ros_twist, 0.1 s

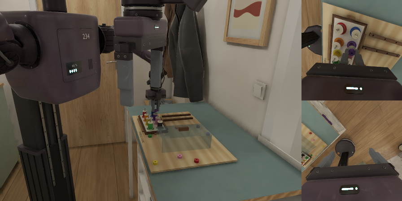R 466 -212 451, 0 0 -100, 0 -100 0, 110. L 198 523 94, 0 0 -100, 71 71 0, 19. Base. Camera 623 -545 559, -37 87 -34, 92 40 1

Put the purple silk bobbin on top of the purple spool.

right_twist: {linear: {x: 0.000, y: 0.000, z: 0.000}, angular: {x: 0.00, y: 0.00, z: 0.00}}
right_gripper: {position: 0.110}
left_twist: {linear: {x: -0.003, y: -0.001, z: -0.042}, angular: {x: 0.00, y: 0.00, z: 0.00}}
left_gripper: {position: 0.000}
cmd_vel: {linear: {x: 0.000, y: 0.000}, angular: {z: 0.00}}
